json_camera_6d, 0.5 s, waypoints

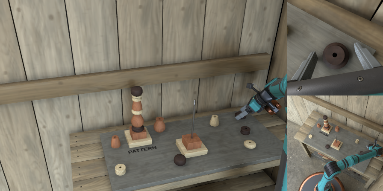R 494 91 1463, -51 55 66, 52 -41 75, 80. Camera 1602, -2 -88 -48
{"arm": {"position": [0.494, 0.091, 1.463], "rotation": [-0.680, -0.729, 0.076, 0.524, -0.410, 0.746], "gripper": 0.080}}

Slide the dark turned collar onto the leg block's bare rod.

{"arm": {"position": [0.495, 0.092, 1.463], "rotation": [-0.679, -0.730, 0.075, 0.524, -0.411, 0.746], "gripper": 0.034}}
